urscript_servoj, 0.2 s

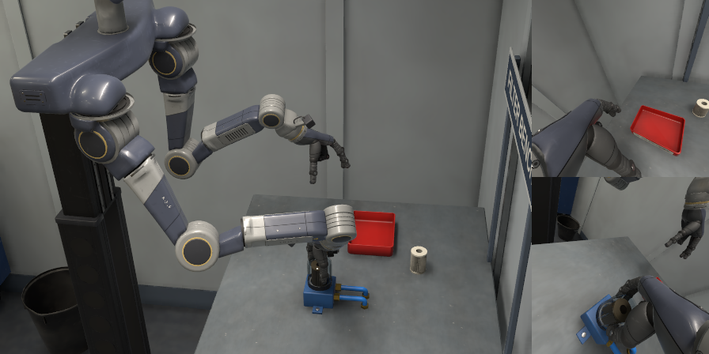R joints 9 41 -32 54 57 -95 -97, 489 -62 940, 1 0 -100, -41 91 0, 50, tips 16 15 124, 24 80 125, 5 80 125, -10 43 56, -22 42 51. L joints -8 3 5 116 -19 -81 58, 471 233 1036, 28 -22 -93, -62 -78 0, 96, tips 15 12 123, 24 -105 124, 6 -106 125, -10 -40 66, -22 -39 60. Torso joints 745. Base. Camera 700 -1375 2014, -21 83 -52, 98 21 -5
servoj([0.1618, 0.7146, -0.5617, 0.9461, 0.9939, -1.6558, -1.6845]) # right
rq_move(122) # right
set_thumb([0.016, 0.015, 0.124]) # right
set_index([0.024, 0.080, 0.125]) # right
set_middle([0.005, 0.080, 0.125]) # right
set_ring([-0.010, 0.043, 0.056]) # right
set_little([-0.022, 0.042, 0.051]) # right
servoj([-0.1336, 0.0505, 0.0908, 2.0168, -0.3328, -1.4078, 1.0039]) # left
rq_move(0) # left
set_thumb([0.015, 0.012, 0.123]) # left
set_index([0.024, -0.105, 0.124]) # left
set_middle([0.006, -0.106, 0.125]) # left
set_ring([-0.010, -0.040, 0.066]) # left
set_little([-0.022, -0.039, 0.060]) # left
set_torso([0.745])
set_base([0.000, 0.000, 0.0000])

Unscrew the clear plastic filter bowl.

servoj([0.0528, 0.8760, -0.6274, 0.6885, 1.0399, -1.7803, -2.0346]) # right
rq_move(162) # right
set_thumb([0.017, 0.046, 0.117]) # right
set_index([0.022, 0.064, 0.123]) # right
set_middle([0.005, 0.064, 0.122]) # right
set_ring([-0.011, 0.043, 0.056]) # right
set_little([-0.021, 0.042, 0.051]) # right
servoj([-0.1337, 0.0503, 0.0907, 2.0180, -0.3323, -1.4087, 1.0035]) # left
set_index([0.023, -0.106, 0.124]) # left
set_little([-0.022, -0.039, 0.059]) # left
set_base([0.000, 0.000, -0.0005])
